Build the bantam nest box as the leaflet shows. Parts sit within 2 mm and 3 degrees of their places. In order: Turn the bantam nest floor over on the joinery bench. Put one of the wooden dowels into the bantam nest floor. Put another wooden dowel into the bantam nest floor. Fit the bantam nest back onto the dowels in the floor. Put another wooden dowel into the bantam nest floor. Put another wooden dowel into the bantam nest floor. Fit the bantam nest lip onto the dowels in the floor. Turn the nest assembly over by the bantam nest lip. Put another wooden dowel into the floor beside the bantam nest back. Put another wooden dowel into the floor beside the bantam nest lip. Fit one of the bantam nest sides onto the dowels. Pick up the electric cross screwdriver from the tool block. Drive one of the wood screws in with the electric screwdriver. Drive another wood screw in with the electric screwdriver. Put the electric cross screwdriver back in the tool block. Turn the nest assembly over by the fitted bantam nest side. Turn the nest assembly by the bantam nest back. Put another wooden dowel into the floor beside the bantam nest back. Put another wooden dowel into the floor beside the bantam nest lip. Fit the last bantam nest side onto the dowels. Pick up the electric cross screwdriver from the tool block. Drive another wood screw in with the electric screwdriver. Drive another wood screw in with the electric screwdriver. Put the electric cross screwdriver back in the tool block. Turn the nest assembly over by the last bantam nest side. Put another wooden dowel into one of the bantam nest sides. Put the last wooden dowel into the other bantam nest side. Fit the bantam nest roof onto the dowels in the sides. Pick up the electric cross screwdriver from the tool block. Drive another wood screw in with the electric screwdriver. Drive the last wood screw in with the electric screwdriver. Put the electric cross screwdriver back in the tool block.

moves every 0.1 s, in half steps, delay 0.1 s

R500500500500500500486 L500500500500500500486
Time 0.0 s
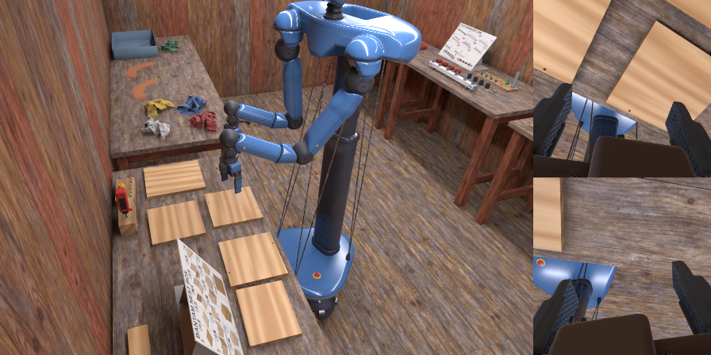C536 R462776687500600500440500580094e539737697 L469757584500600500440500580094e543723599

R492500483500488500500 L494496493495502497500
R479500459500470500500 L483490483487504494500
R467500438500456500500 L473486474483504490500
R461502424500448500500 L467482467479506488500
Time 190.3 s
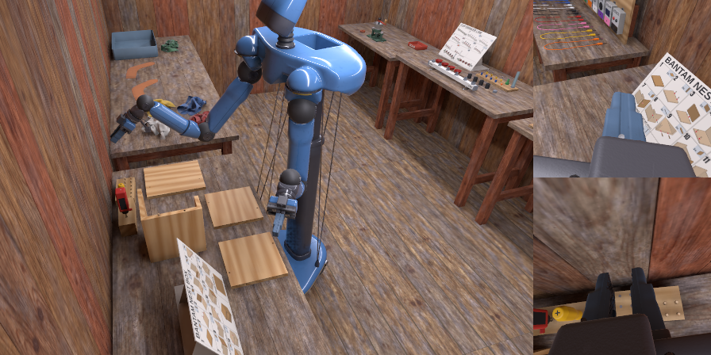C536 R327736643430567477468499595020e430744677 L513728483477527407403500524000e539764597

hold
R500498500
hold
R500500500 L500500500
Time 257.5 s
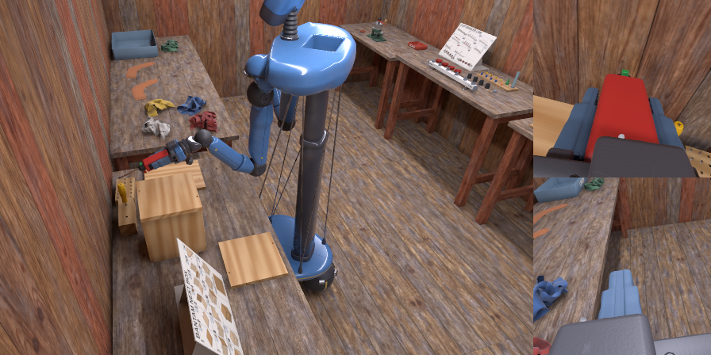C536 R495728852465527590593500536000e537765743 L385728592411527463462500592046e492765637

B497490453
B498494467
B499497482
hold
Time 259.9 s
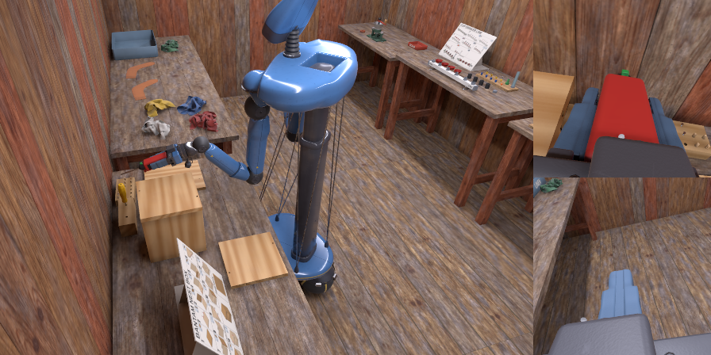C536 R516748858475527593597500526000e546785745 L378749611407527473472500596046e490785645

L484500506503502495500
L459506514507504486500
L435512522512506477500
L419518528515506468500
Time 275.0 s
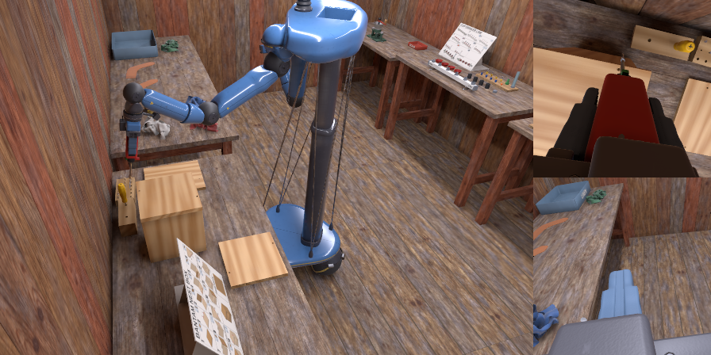C536 R494706875457527586589500545000e545743771 L374709576483598492466502594046e444687619

L510494497511502475500
L508494502507502484500
hold
L501496502500500500500
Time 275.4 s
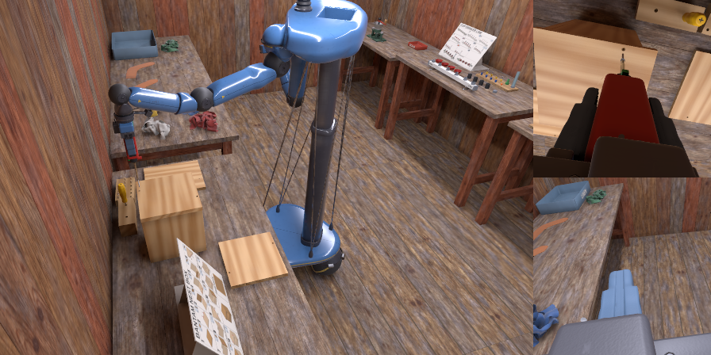C536 R494706875457527586589500545000e545743771 L375708575501600500468500595046e440672616

hold
hold
hold
L503498501
L497498499
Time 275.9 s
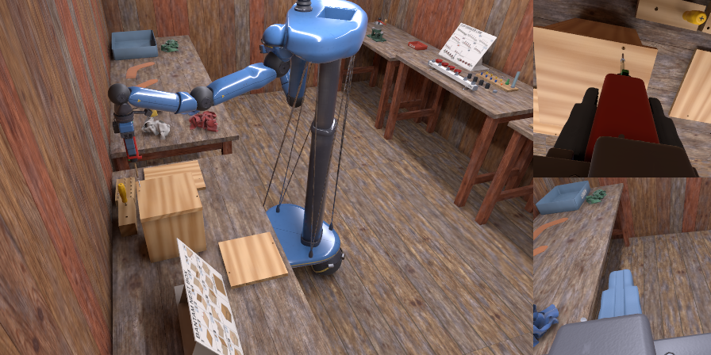C536 R494706875457527586589500545000e545743771 L375708575501600500468500595046e440672616

L489496497
L489494497
L495494498
hold
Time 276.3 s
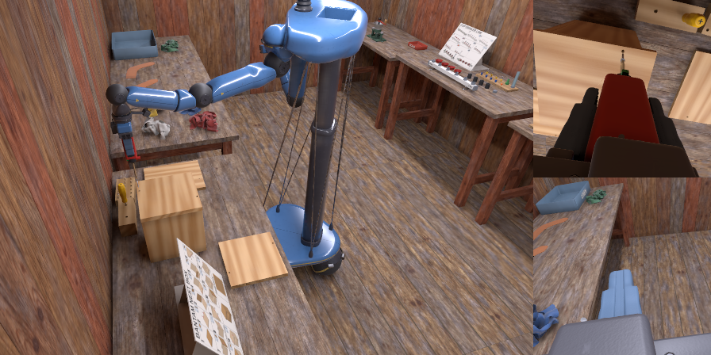C536 R494706875457527586589500545000e545743771 L373708575501600500468500595046e439667616

L500496500
hold
hold
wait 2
L502496503
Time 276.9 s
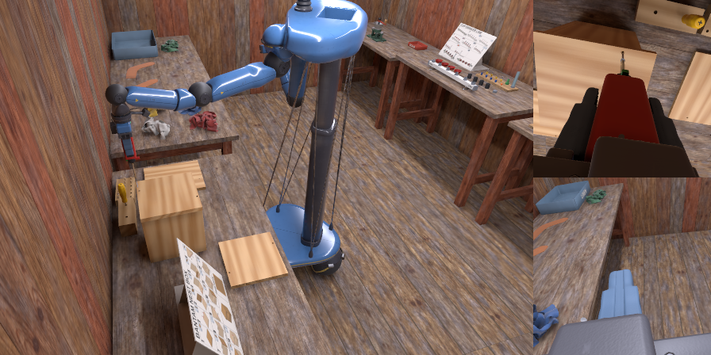C536 R494706875457527586589500545000e545743771 L373708575501600500468500595046e439667616

hold
hold
L503496501
hold
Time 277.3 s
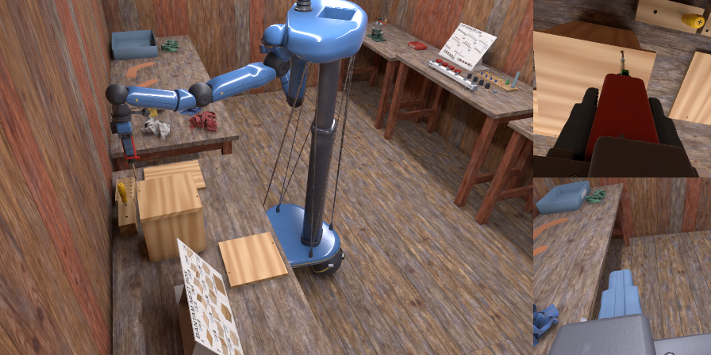C536 R494706875457527586589500545000e545743771 L373708575500600500468500595046e439668616

hold
L502500499499500503500
L502506499
L503510501
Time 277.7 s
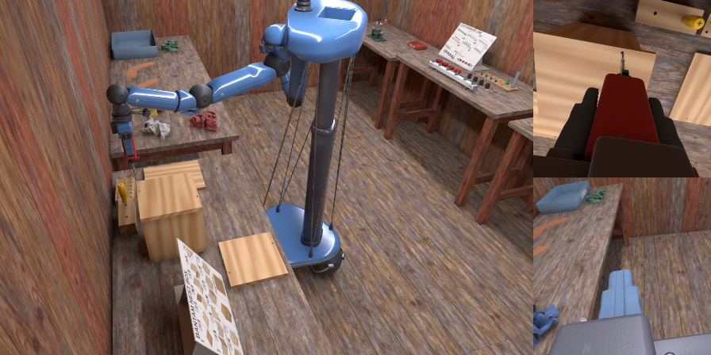C536 R494706875457527586589500545000e545743771 L373709575499600500468500595046e439670616

L501510502
L500508500
L500506500
L503506501
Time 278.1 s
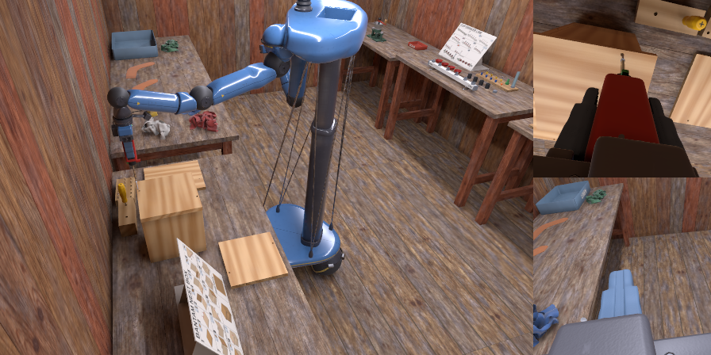C536 R494706875457527586589500545000e545743771 L373712575499600500468500595046e440671616

L503506501
L503504501
L501504502
L501506502
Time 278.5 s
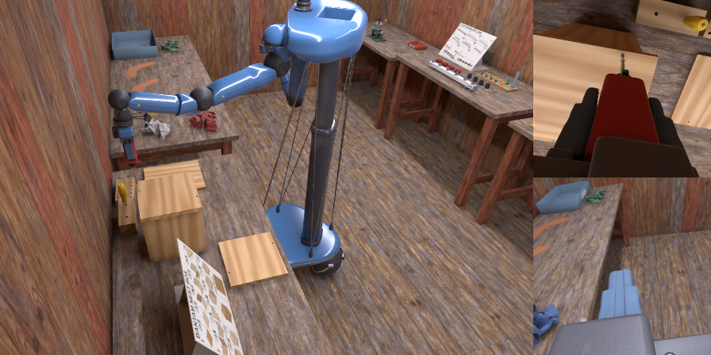C536 R494706875457527586589500545000e545743771 L373713575499600500468500595046e440672616

L501508502
L502510499
hold
L499510498
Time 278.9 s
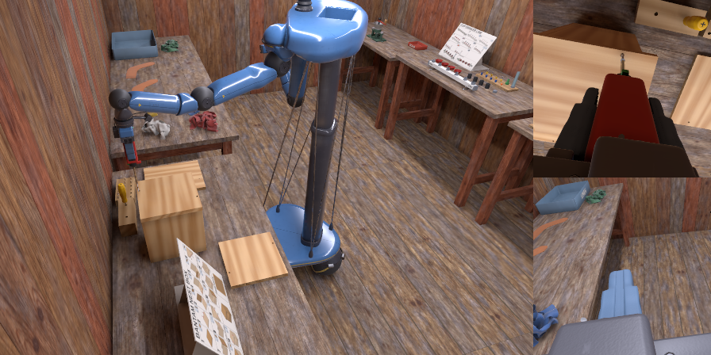C536 R494706876457527586589500545000e545743771 L374713575499600499468500595046e440672616

hold
hold
hold
hold
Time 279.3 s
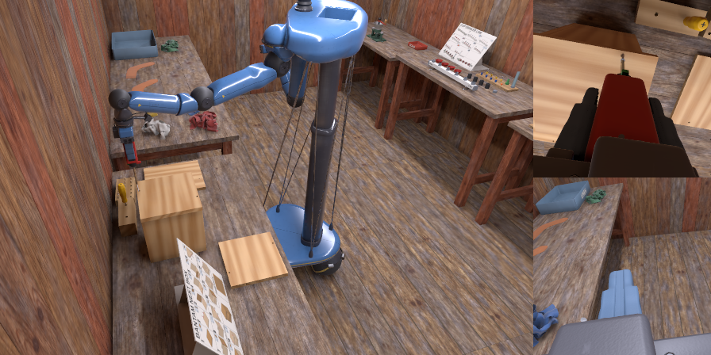C536 R494706876457527586589500545000e545743771 L373713575499600499468500595046e440672616

hold
L500496500
L500482500
L497468499
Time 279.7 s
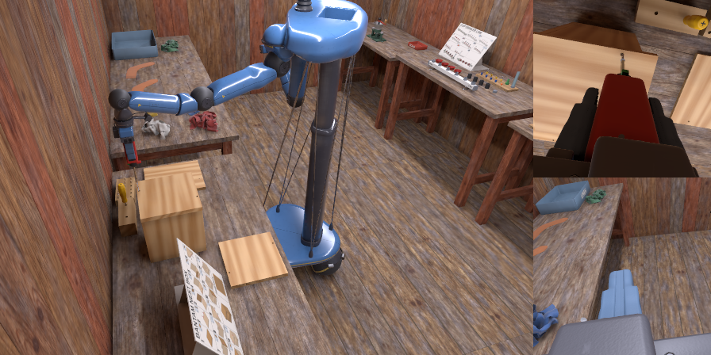C536 R494706875457527586589500545000e545743771 L373713575499600500468500595046e440672616

L499466503
L503478505
hold
hold
